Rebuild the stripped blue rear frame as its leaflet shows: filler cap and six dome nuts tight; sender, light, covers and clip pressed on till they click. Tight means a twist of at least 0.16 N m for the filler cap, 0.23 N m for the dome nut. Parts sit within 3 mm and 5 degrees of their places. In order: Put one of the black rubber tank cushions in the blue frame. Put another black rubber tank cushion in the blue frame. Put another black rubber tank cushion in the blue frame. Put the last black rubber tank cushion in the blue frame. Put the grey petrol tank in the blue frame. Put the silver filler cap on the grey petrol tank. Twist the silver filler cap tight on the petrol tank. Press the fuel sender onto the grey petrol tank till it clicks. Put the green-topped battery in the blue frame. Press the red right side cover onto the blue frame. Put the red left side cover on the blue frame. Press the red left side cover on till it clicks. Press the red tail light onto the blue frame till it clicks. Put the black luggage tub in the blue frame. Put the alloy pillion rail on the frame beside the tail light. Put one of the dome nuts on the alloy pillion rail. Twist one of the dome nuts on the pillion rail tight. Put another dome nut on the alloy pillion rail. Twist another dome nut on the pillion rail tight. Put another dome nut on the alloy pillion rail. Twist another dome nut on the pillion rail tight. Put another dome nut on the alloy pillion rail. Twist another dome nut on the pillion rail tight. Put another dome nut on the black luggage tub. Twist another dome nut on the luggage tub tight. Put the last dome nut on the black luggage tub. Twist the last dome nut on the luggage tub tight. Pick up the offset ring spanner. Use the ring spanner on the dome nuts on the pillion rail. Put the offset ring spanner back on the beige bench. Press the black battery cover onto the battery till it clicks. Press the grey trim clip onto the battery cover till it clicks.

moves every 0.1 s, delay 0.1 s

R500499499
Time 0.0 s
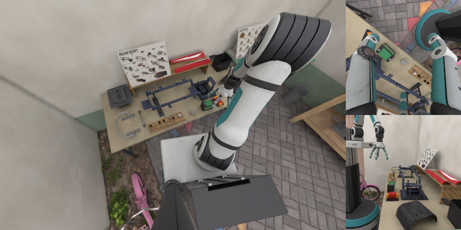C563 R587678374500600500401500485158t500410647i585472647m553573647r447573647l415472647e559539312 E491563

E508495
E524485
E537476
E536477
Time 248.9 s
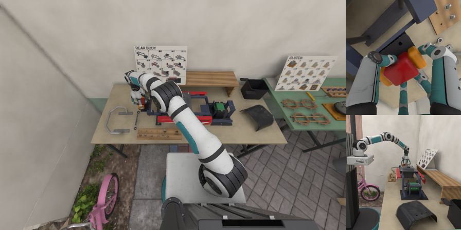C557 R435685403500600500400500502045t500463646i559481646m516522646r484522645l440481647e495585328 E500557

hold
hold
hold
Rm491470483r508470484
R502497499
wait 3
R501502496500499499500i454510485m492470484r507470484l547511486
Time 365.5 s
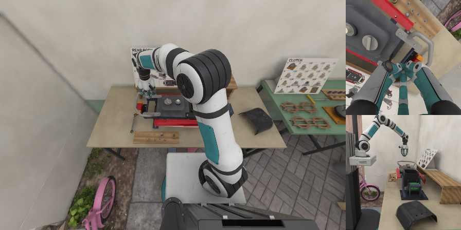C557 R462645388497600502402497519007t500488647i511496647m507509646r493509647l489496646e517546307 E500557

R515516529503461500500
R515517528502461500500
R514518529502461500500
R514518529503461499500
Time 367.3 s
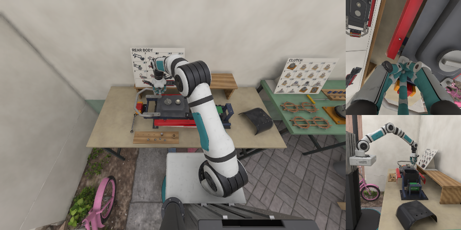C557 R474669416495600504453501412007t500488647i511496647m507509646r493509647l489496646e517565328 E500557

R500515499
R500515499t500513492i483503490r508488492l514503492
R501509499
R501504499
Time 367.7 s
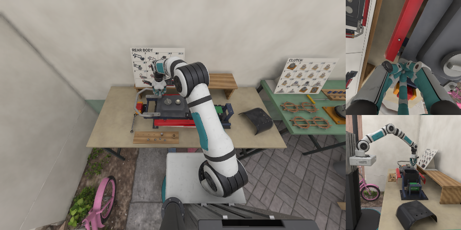C557 R474674416495600504453501412007t500488647i511496647m507509646r493509647l489496646e516567330 E500557

R501501499
hold
hold
hold
R501501499
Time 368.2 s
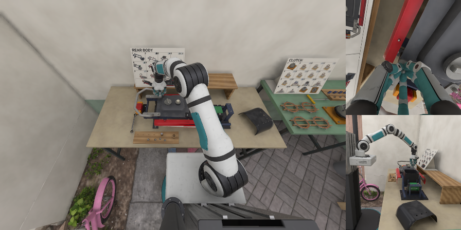C557 R474676416495600504453501412007t500488647i511496647m507509646r493509647l489496646e516568330 E500557

R501503500
R501504500
R501503499
hold
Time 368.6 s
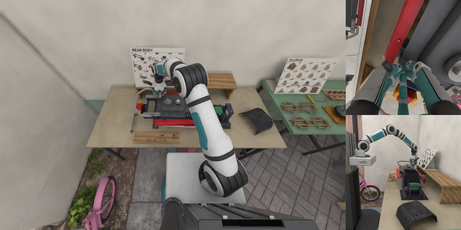C557 R474677416495600504453501412007t500488647i511496647m507509646r493509647l489496646e516568331 E500557

hold
hold
hold
R502499499500501500500t500507497i492503496m497494497r505493496l508501496
R502499499500502500500t500501500i500500501m500499500r501500500l501500500
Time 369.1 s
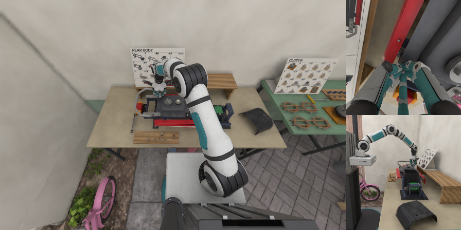C557 R474678416495600504453501412008t500488647i511495647m507509646r492509647l488496647e516569331 E500557

Rt500499500i501500500m501500500r500501500l499500500
Rm501500499r500500499
Rt500499499i501499499m501500499r500500499l500499499
R501499499m501501499r499500499l500499499
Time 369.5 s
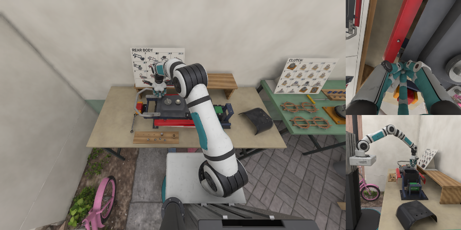C557 R474678416495600504451501413012t500486647i512495647m508511646r491511648l486496647e515569331 E500557

R501498499t500497500i503498500m502503500r498503499l497498499
R500497499500499500500i503499500m502503500l497498499
Rt500498500
R500498499500499500500i502500500l499500500
R501498500500499500500
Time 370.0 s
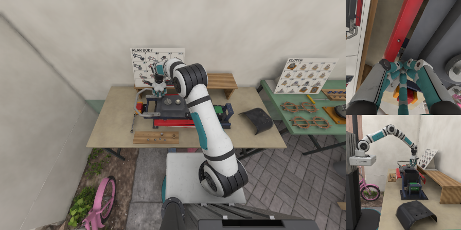C557 R474677416495600504452501412018t500483647i515494647m510513646r489513646l483494646e515569331 E500557

Ri501501500
R501499499
hold
hold
hold
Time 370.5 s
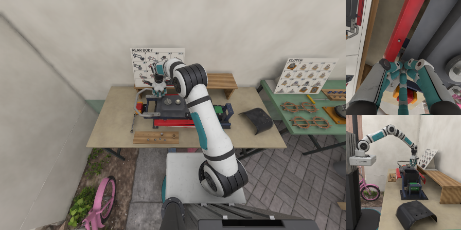C557 R474677416495600504453501412018t500483647i516495647m510514646r489514647l483494646e515569331 E500557

Rt500503500i497501500m498498500r502498500l502501500
Rt500505500i495502500m497497500r503496500l504501500
Rt500505500r503496500
Rt500505500i495502500m497496500r503496500l504501500
Rt500500499i499500500l504501501
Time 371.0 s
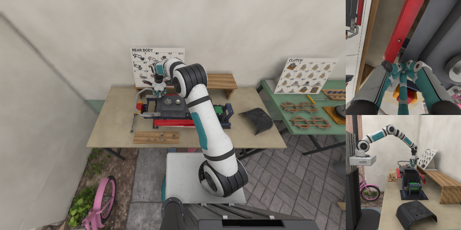C557 R474677416495600504453501412011t500487647i513496647m508511647r492511647l486495646e515569331 E500557

Rt500499499m501500500r501500499l504502500
Rt500504498i495502497m498497498r503496497l503501498
Rt500509497i489504494m494492495r506492495l508503495
Rt500510496i486504493m492490493r508489493l510503493
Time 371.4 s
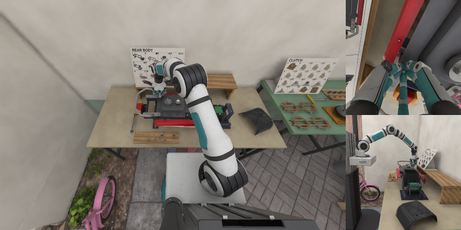C557 R474677416495600504453501412010t500487647i512496647m508511647r492510647l488496647e515569331 E500557

Ri487504493m493490493
R501499499500512501500t500509495
R500499498498532501500i487504492m494489493l510503494
R500499498497547502500t500510495m493490493r508489492
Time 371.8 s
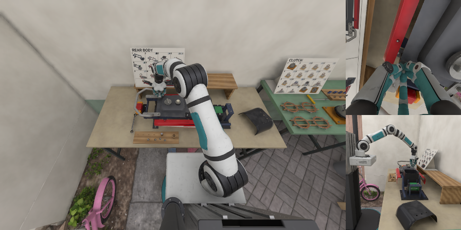C557 R474677416495600504442500419008t500488647i511496647m507510646r493510647l488497646e515569331 E500557

R500499499497552502500t500511494i485505491m492489492r509487491l512503493
R501499499498552502500t500512493i485506490m490489491r508485490l514503492
R501499499498552502500t500512493i485507490m489490491r507484490l515501491
R501499499497553502500
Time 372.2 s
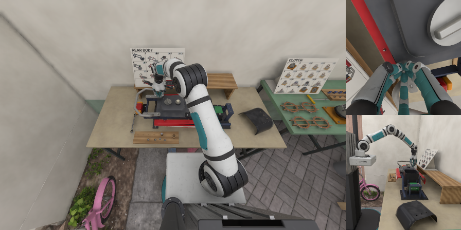C557 R474677416495600504402496480007t500489647i510496647m508508646r495511647l488498646e515569331 E500557

R500499499497553502500r506484490
R500499499497553502500m489490491l514501492
R501499499497552502500
R501499499497552502500
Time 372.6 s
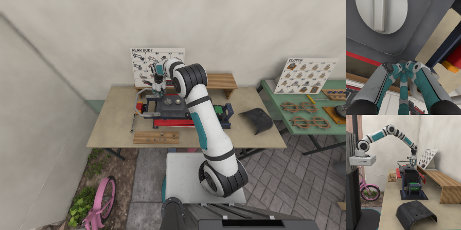C557 R474677416495600503422494563007t500489647i510496647m508509646r494511647l488497646e515569331 E500557

R501499499498553502500i485507490m488491492r506484490l514500492
R501499499498553502500
R501499499497552503500
R501499499497552503500
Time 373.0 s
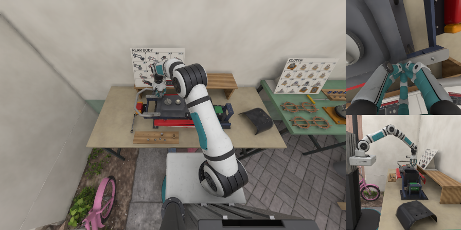C557 R473677416495600504479495598007t500489647i510496647m507509646r494510647l488496646e515569331 E500557

R502499499497553502500t500513493i486508491r506483490l514501493
R502499499497553502500
R502499499498552502500
R502499499498552502500
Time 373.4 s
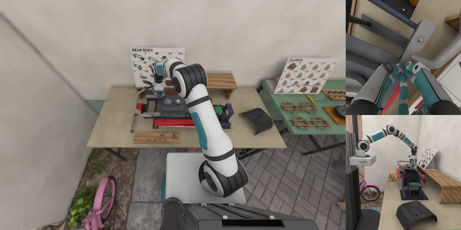C557 R474677416495600503554500584007t500489647i510497647m506509646r493510647l488496646e515569331 E500557

R502500498497553502500
R502500498497553502500t500514491i486504491l514502492
R502500498497553502500i486502491m492489492l513504492
R501500498497552502500i485500491r510486489l512506492
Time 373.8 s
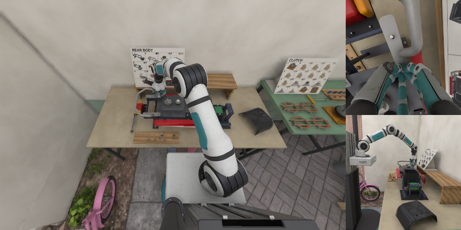C557 R474677416495600504597504523007t500489647i510501646m503511646r490507647l489494646e515569331 E500557

R501500498497552502500i486498492m495488492
R501500498497552502500m495488493r511487490
R501500498497553502500
R501500498497548501500t499514491i486497492r512488490l512507492
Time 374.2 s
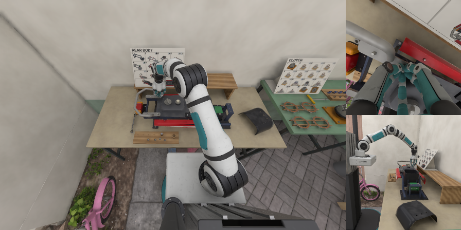C557 R474677416494600504585507448007t500489647i510500646m504510646r491508647l489495646e515569331 E500557

R501500498498529501500
hold
R501501498500501500500t499514491r510486489l511504493
Rt499509495i491498496m496493495r508489492l507502496
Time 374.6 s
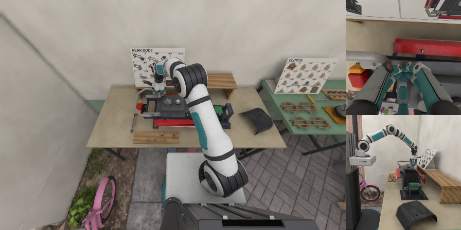C557 R474677416494600504561506421004t500491645i507497644m505509646r493508646l490498645e515569331 E500557

Rt499508496i496499498m498496497r506492494l505501497
R501499499500500500500
hold
Rt499506497i495503498m498497499r504493496l504499499
hold
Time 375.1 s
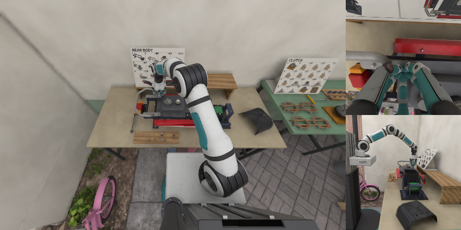C557 R474676416495600504561506421004t500490646i508497645m505509646r494508646l490498645e515569331 E500557

R501499499500500500500
Rt499507496i495502497m498497498
Rt499507496m498496497r504494496
Rt500506496i496503497m498494496r505494496l503500498
Rt500504497i496503497m498494496l502500498
R501501499500499500500t500501499i499501499m500497499r503497499l500500499
R501502499500498500500t500499500i501501500m501500500r502500500l498500500
Rt500499500i502501500m501500500r502500500l497500501
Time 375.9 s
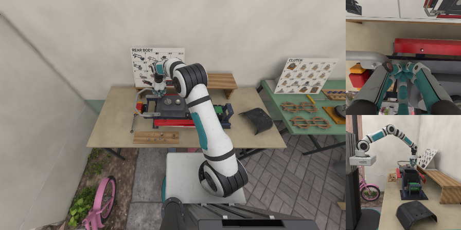C557 R474676416495600504561506421006t500489646i508498645m506510646r493508646l489497645e515569331 E500557

R501501499500498500500t500498500m501500500r502501500l497500501
Rt500498500i503500501m501500500r501501500l497499501
R501500499500498500500t500498500i503500500m501501499r500502499l497499500
R501499499501484500500t500495500i506498500m503503499r498506499l494498500
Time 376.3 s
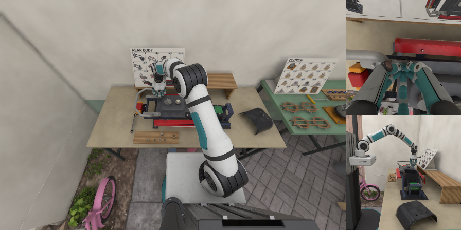C557 R474677416495600504562506422009t500487646i511498646m508512647r493509647l486497646e515569331 E500557

R501499499502463499500i507498501r497507499l496498500
R501498499503451498500m503502500r496506500
R501498499503448498500r498502501
R501498499503448499500i501499501
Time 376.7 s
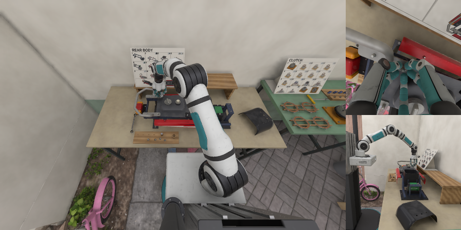C557 R474677416495600504590506457019t500482646i517496646m510514646r491515645l482495646e515569330 E500557

R501499499503448499500
R501499499503448498500l501500500
R501498499503448498500r500499500
R501498499503448498500
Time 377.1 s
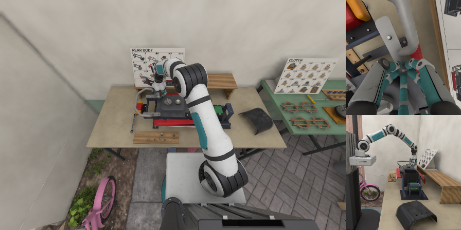C557 R474677416495600504595504532020t500482646i518495647m511514646r490515646l482495646e515568330 E500557

R501499499503448498500i499500499m499500500r499500500
R501499499503448498500
R501499499502448498500
R501498499502448498500
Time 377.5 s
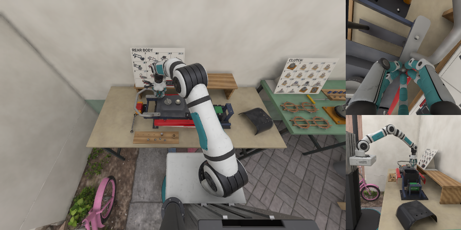C557 R474677416495600504546499589020t500482646i517495646m511515646r490515646l482495646e515568330 E500557

R501499499503448498500
R501499499503448499500
R501499499503448498500
R501499499503448498500
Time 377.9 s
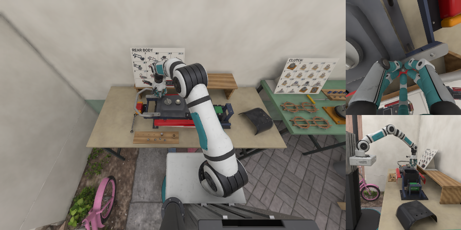C557 R474677416495600504471495596020t500482646i517495646m510515646r489515647l482495646e515568330 E500557

R500499499503448498500
R501498499503448498500
R501498499503448498500
R501499499502448498500
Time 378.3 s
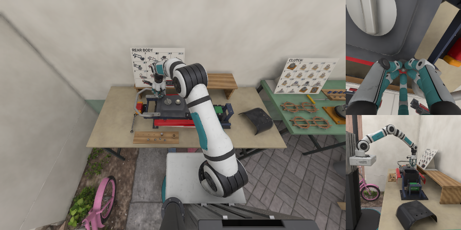C557 R474677416495600504413493549020t500482646i517495646m510515646r489515647l482495646e515568330 E500557

R501499499502448498500
R501499499503448498500
R501499498503448498500
R501499498503448498500
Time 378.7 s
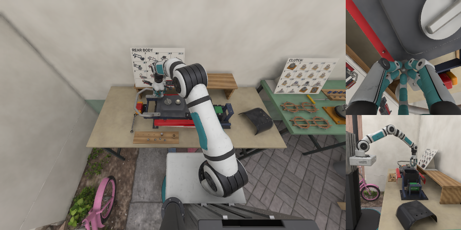C557 R474677416495600504403496474020t500482646i517495646m510515646r489515647l482495646e515569330 E500557

R501499499503448499500
R501498499503448499500
R501499499503448498500
R501501499503448498500
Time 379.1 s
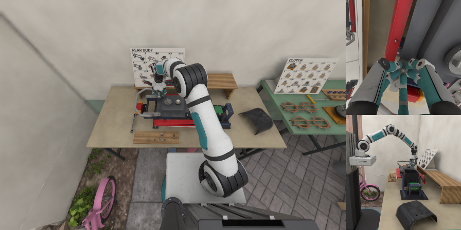C557 R474677416494600504457501410020t500482646i517495646m510515646r489515647l482495646e515569330 E500557

R501502499503450498500
R501501499502467499500
R501500499501487500500
hold
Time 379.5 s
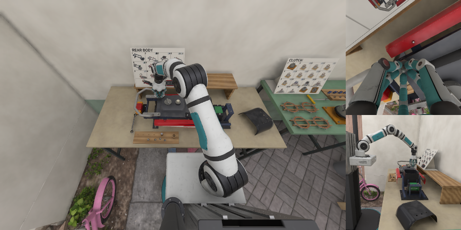C557 R474678416495600504512504401020t500482646i517495646m510515646r489515647l482495646e515569331 E500557

hold
Rt500501500r501499500
Rt500505500i496501500m498497500r503496500l504501500
hold
Rt500505500i496501500m498497500r503496500l504501500
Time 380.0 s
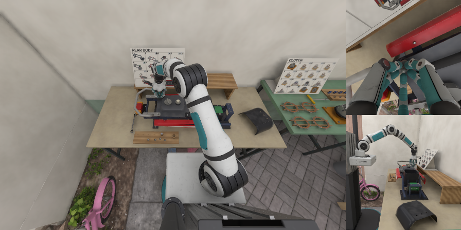C557 R474678416495600504514505401018t500483647i517495646m510514646r490514647l483495646e515569331 E500557

Rt500505500i496501500m498496500r503496500l504501500
Rt500505500i496501500m498496500r502497500l504501500
Rt500500499i497501500m500501500r500500499l504501500
Rt500503498i497501498m498498498r503496497l502501498
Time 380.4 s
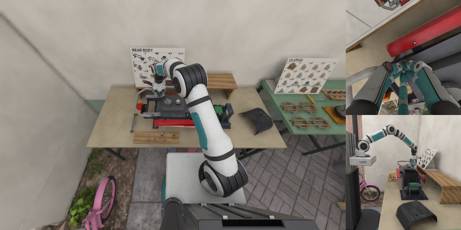C557 R474678416495600504514505401010t500488648i513496647m508511647r492511648l487496647e515569331 E500557

Rt500508496i492502495m494492495r507491494l508502495
Rt500512494i487504492m491488492r510487491l513504492
R501499499500502500500t500512493i485505491m491487491r511485490l514505491
R501498499499519501500r510486490
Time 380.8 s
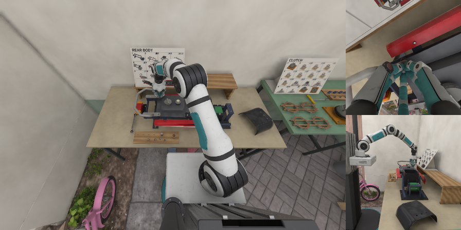C557 R474678416495600504514505401008t500489647i511496646m508510646r493510647l489496646e515569331 E500557

R501498499498539501500l513505492
R501499499497550502500m490488491
R501499499497552502500
R501498499497552502500
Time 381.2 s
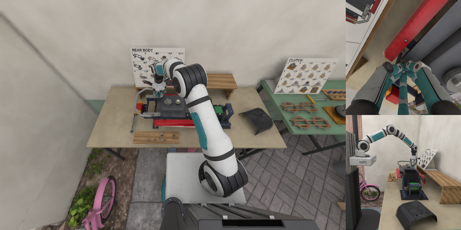C557 R474678416495600504458501409008t500489646i511496646m508510646r493510647l489497646e515569331 E500557

R501498499498552502500
R501499499498552502500
R501498499497552502500i486506491m489489491r511487490l513503493
R501498499497552502500
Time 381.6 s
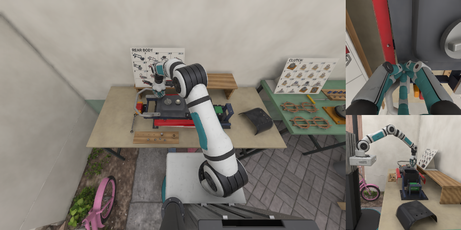C557 R474678416495600504411497455008t500489646i511496646m508510646r493510647l489497645e515569331 E500557

R501499499497552502500
R500499499497552502500
R500499499497552502500
R500499499498552502500
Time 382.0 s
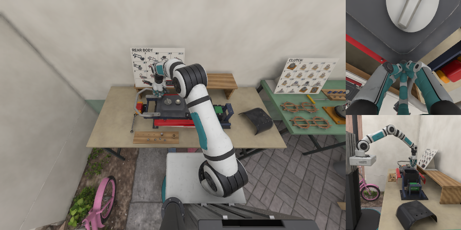C557 R474678416495600503408494539008t500489646i511496646m508510646r493510647l489497646e515569331 E500557

R500499499498552502500t500511494i486507491m488488490
R500498499497552502500
R501499500497553503500
R501499500498553503500
